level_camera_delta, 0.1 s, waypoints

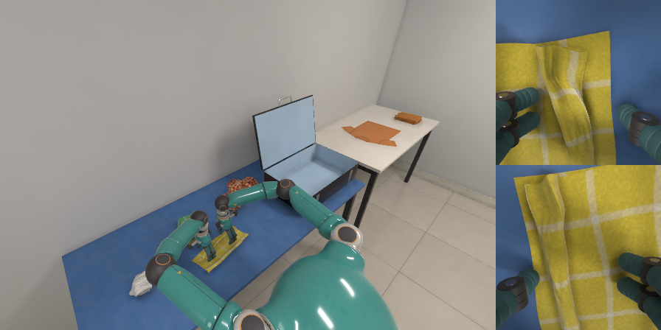R -127 992 811, 1 100 1, 72 0 -70, 67, tips 0 -42 146, 12 41 146, -12 41 146. L -220 993 716, 0 100 1, -71 0 71, 66, tips 0 42 146, 12 -41 147, -12 -41 147. Base. Camera 1011, -1 56 83, 100 1 0

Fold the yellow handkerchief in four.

R501500499500499500505t500497500i500503500m500503500 L501500499500500500505t500503500i500497500m500497500 B500500500
